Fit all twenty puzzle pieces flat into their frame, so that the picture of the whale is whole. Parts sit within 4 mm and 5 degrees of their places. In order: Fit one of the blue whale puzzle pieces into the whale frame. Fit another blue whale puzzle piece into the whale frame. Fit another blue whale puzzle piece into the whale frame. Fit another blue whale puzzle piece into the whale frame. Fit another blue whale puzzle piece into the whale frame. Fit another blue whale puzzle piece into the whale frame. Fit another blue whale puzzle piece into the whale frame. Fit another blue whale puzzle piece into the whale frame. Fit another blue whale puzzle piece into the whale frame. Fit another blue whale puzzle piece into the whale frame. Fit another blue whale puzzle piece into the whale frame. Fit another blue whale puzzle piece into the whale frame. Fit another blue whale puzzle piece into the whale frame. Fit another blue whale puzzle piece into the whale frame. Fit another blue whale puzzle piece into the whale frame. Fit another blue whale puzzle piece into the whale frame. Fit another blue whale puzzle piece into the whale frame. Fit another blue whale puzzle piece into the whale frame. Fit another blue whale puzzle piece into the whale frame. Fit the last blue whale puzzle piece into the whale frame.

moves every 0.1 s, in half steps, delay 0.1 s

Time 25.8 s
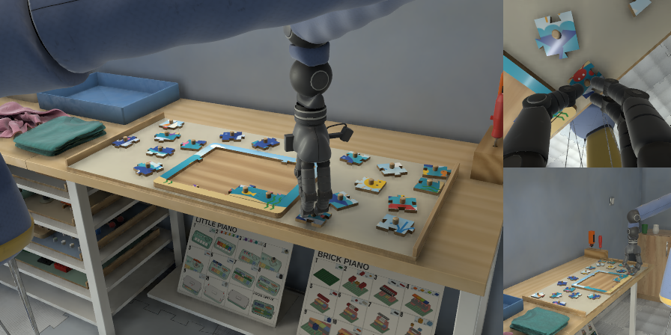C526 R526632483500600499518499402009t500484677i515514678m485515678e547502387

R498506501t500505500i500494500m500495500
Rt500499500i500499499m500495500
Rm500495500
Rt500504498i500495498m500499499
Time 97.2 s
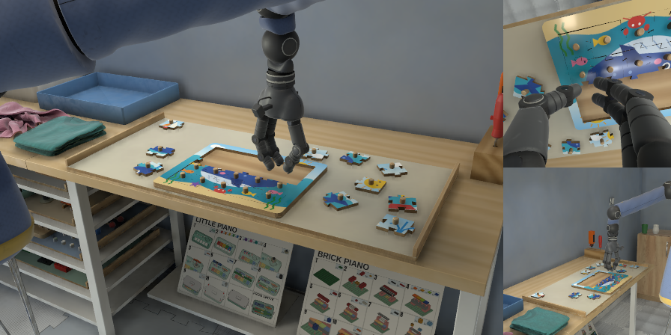C526 R516624516499600500429499571018t500479676i515520678m485519678e545500421

R607498445e509510428
R599504450
R586510457
R556518468
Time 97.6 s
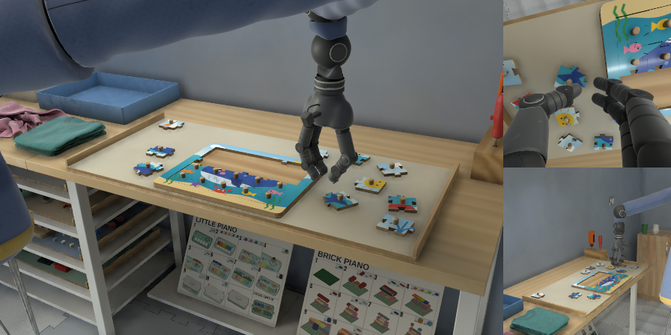C526 R539625504499600501429499571018t500479676i515520678m485519678e548502404

R530520482
R511512494
hold
hold
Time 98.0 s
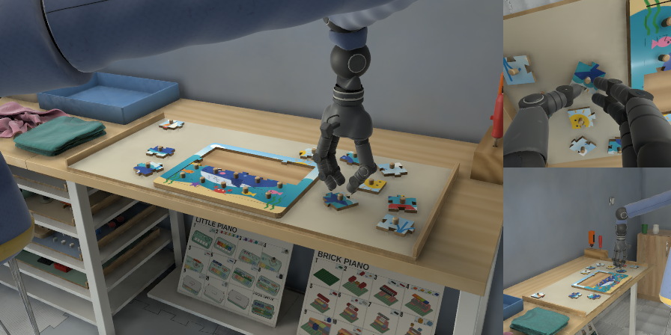C526 R546629500499600500429499571018t500479676i515520678m485519678e548505399

hold
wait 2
R496496501
hold
hold
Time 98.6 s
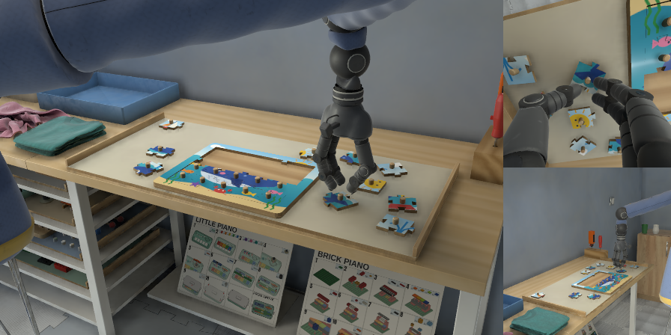C526 R546628500500600500429500571018t500479676i515520678m485519678e548505399

hold
R497504499t500504500i500495500m500496500
R497512499
R497518499t500504500i500495500m500495500e501508508
R497518499t500504500i500494500m500495500
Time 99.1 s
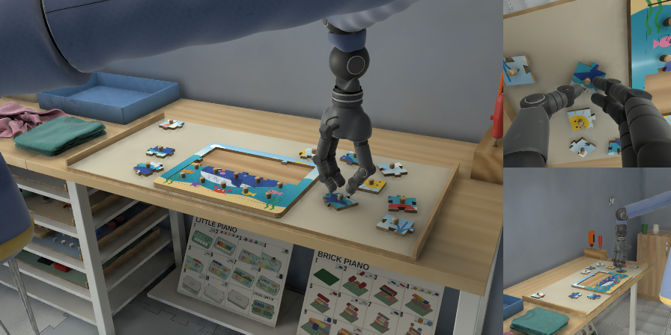C526 R545630500500600500429500571013t500482676i515517678m485517678e548506399

R497510499t500504500i500495500m500495500
R497504499t500504500i500494500m500495500
Rt500499500i500499499m500495500
Rm500495500
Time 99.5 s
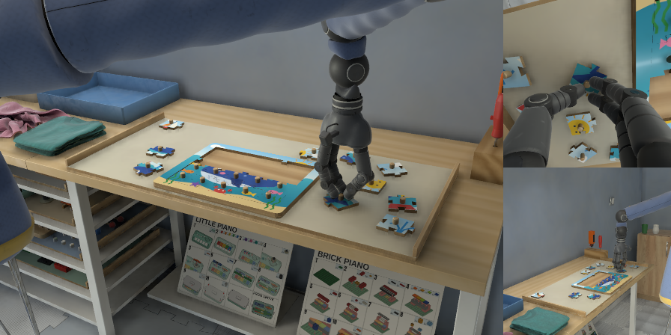C526 R545633500500600500429500571005t500485676i515513679m485512678e549507400

R497500499t500502499i500496498m500499499
Rt500506499i500495499m500499499
hold
hold
R496474501t500504498
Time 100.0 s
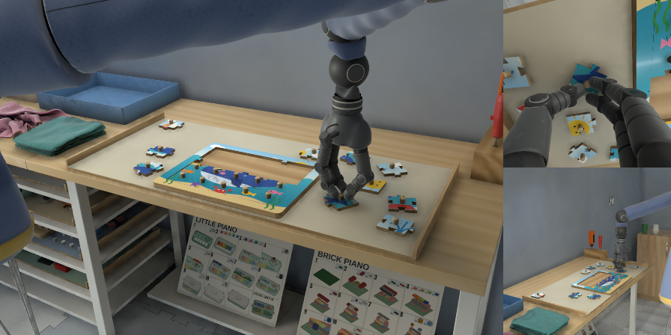C526 R545633500500600500429500571002t500486677i515512679m485508677e549507400

R493450505499498498500
R471444526499484498500i500494498
R444456551500466500500e492472552
R422476572498452501500e489474583
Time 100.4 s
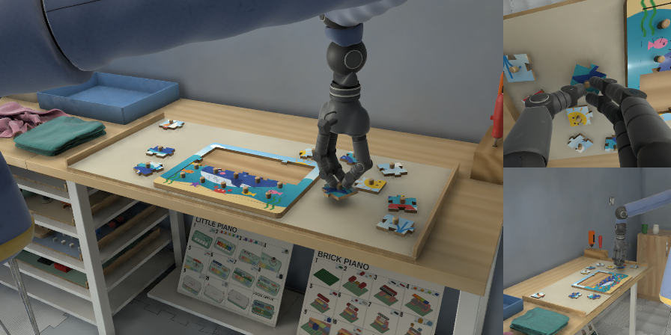C526 R545627501500600500428500569002t500486676i515512679m485508677e548503401

R411490582498444501500e486484599
R415500581500446500500e485490596
R425506569500452500500e484494583
R447510548501466502500e488504560
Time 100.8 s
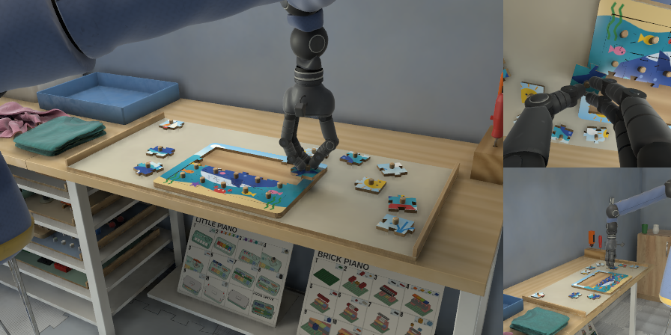C526 R526623519501600499406501534002t500486676i515512679m485508677e545498421

R467512527501480502500e495510532
R485508510
R494502502502498499500
hold
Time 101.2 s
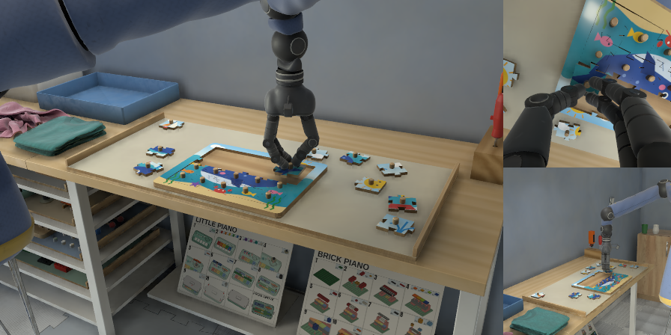C526 R519626526500600499401500517002t500486676i515512679m485508677e543498430

hold
hold
R498500501500504500500
R497506499500508500500
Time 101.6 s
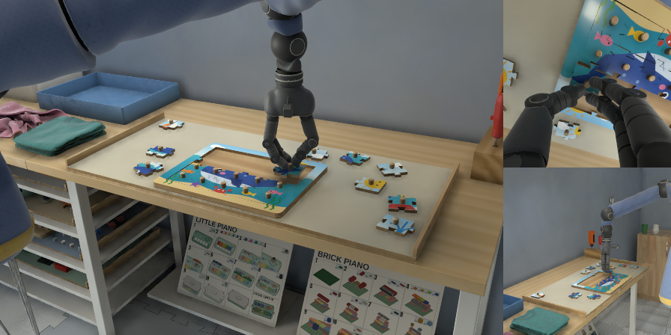C526 R519626527500600500402500517002t500486676i515512679m485508677e543498430

R497508499500510500500
R497508499500508500500
R497508499500504500500
R497508499
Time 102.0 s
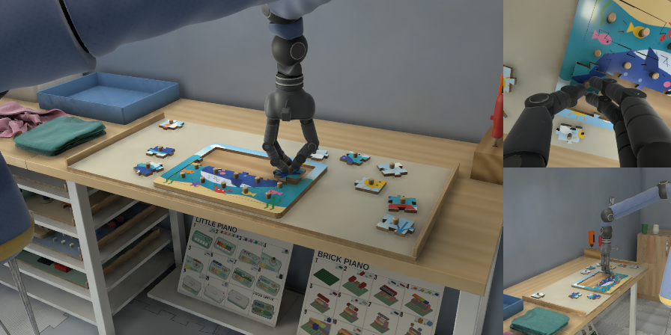C526 R519628527500600500403500523002t500486676i515512679m485508677e543500430

R497506499
R498504501
R498504501
R497504499
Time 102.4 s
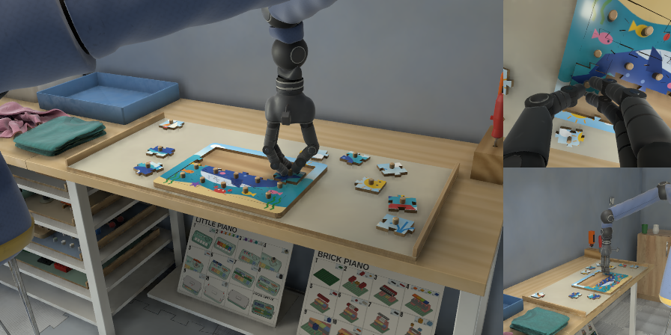C526 R519630527500600500403500524002t500486676i515512679m485508677e544501431

R497506499
R497504499
R497502499
hold
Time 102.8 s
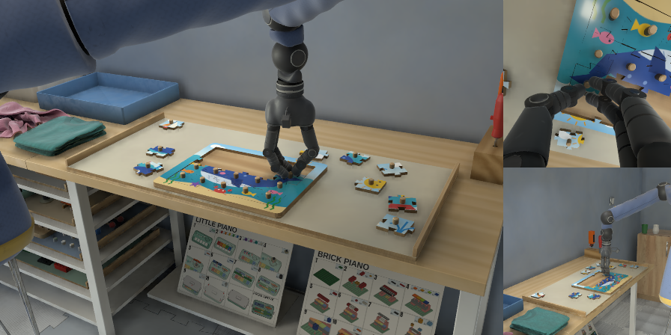C526 R519632527500600500403500524002t500486676i515512679m485508677e544502431

hold
Rt500498500i500502500m500502500
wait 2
Rt500498500i500502500m500502500
Rm500502500
Ri500502500m500502500
Rt500500499i500503500m500503500
Rt500501500i500503501
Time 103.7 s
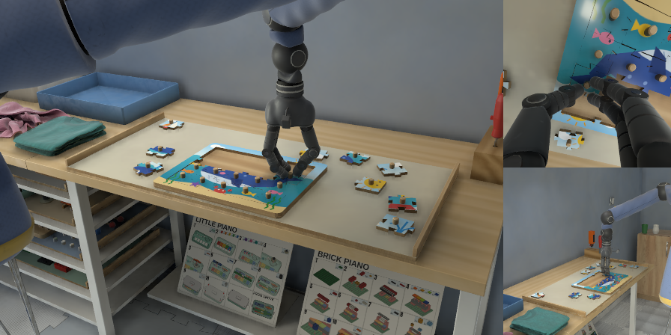C526 R519632526500600500403500524007t500483676i515514678m485511677e544503431

Rt500502500i500504501m500503501
Rt500501500i500503501m500503501
Rm500503501
hold
R496494501t500495501i500504500m500505500
R496474501i500505500
